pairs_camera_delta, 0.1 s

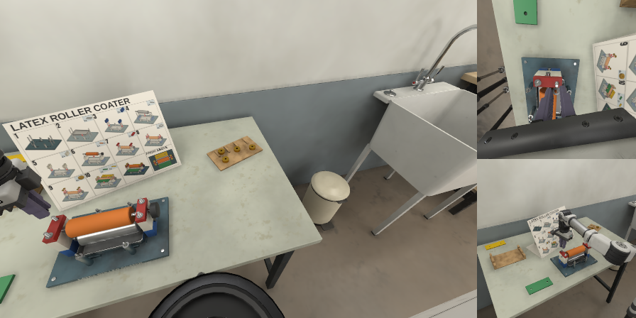R -474 122 459, 0 70 71, -50 -61 61, 14. Base. Head -15 45. Camera 579, 0 -71 -71

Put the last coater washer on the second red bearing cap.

position x=+0 y=+6 z=+6 rotation rx=-0.3 ry=+0.0 rz=+0.4 grip=-5 | base forward=+0 left=+0 turn_left=+0.0
